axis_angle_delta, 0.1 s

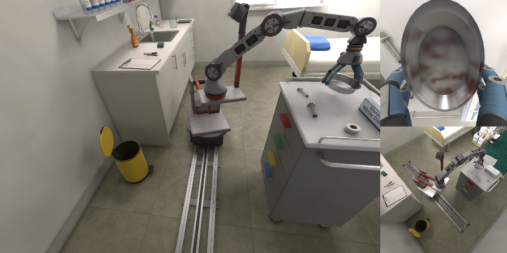R 747 558 1006, 20 -7 -98, 30 95 -1, 126, tips 18 -74 145, 18 73 146, -18 72 147, -18 -72 146. Base. Camera 1495 -299 1493, -76 5 -65, 13 99 -7

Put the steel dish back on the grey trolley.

position: 0.0 1.4 -0.2; rotation: -0.03 -0.36 0.93 0.8; gripper: 11.6; thumb: -0.1 0.4 0.2; index: -0.1 -1.3 0.4; middle: 0.0 -2.7 0.6; ring: 0.0 3.2 0.6
base: 0.0 0.0 0.0
